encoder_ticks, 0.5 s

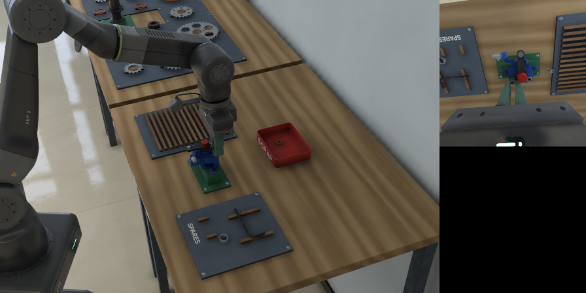R joints -28 32 80 0 69 5, 530 180 83, 0 0 -100, -40 92 0, 9. Torso joints 369. Base. Camera 662 -853 941, -9 77 -63, 100 8 -5
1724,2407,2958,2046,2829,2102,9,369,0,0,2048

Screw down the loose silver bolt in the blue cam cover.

1732,2401,2967,2046,2821,2756,0,369,0,0,2048
